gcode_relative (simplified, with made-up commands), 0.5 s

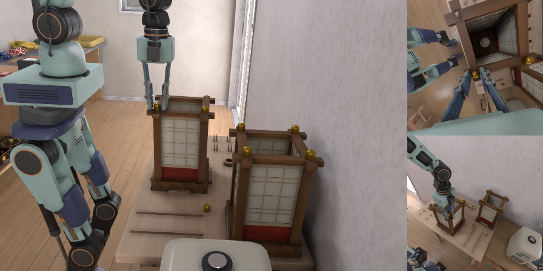R 336 -106 297, 0 0 -100, 100 -3 0, 27. Base. Camera 473 -1001 601, 0 91 -41, 100 2 4

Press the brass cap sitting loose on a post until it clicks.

G91 G1 X-0.4 Y0.7 Z19.0 A0.0 B0.0 C0.0 S0.0
